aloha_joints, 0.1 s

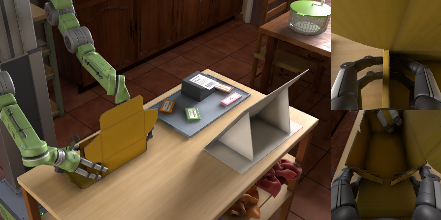R joints 10 8 50 22 84 -108 22, 562 -90 32, 3 76 -65, 100 -4 0, 126, tips 18 -75 146, 18 78 145, -18 67 147, -18 -66 147. L joints -10 -24 80 29 8 -55 115, 620 122 26, 61 -3 -79, -5 -100 -1, 5, tips 19 10 128, 18 -11 128, -18 -11 128, -18 10 128. Torso joints 744. Base. Camera 1498 -717 1068, -55 60 -59, 73 69 3
[-0.178, -0.421, 1.388, 0.509, 0.144, -0.964, 2.001, 0.04, 0.019, 0.010, 0.128, 0.018, -0.011, 0.128, -0.018, -0.011, 0.128, -0.018, 0.010, 0.128, 0.177, 0.140, 0.869, 0.385, 1.465, -1.892, 0.383, 1.00, 0.018, -0.075, 0.146, 0.018, 0.078, 0.145, -0.018, 0.067, 0.147, -0.018, -0.066, 0.147, 0.744, 0.000, 0.000, 0.000]

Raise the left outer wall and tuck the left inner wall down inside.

[-0.175, -0.437, 1.399, 0.522, 0.155, -0.962, 1.987, 0.03, 0.019, 0.011, 0.128, 0.018, -0.012, 0.128, -0.018, -0.012, 0.128, -0.018, 0.010, 0.127, 0.175, 0.136, 0.871, 0.387, 1.464, -1.890, 0.384, 0.97, 0.018, -0.072, 0.147, 0.018, 0.076, 0.146, -0.018, 0.067, 0.147, -0.018, -0.065, 0.147, 0.744, 0.000, 0.000, 0.000]
